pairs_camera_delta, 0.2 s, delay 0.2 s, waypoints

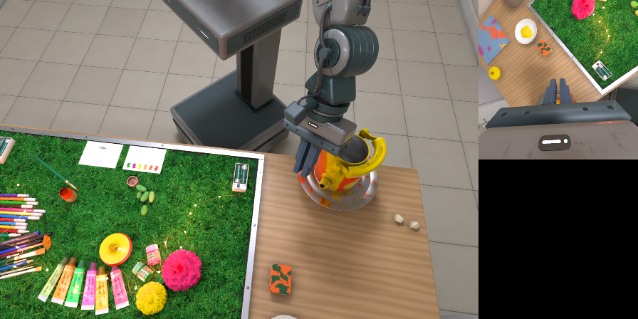R 122 17 565, -15 78 61, -73 -50 46, 7. Camera 720, -1 -45 -89

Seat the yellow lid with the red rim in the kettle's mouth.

position x=-99 y=+34 z=+14 rotation rx=+1.6 ry=-5.5 rz=-5.6 grip=+5
